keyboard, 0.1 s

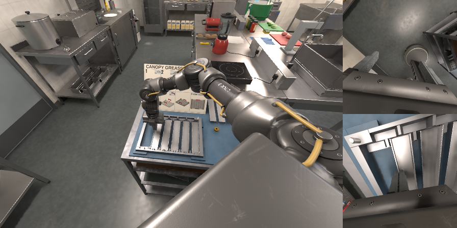R -99 667 488, 0 100 0, 99 0 -10, 1. L -600 373 -51, 0 100 0, 82 0 57, 110. Base. Head -35 48. Camera 698, 0 74 67, 100 0 0

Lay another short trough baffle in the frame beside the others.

R> d1 z10
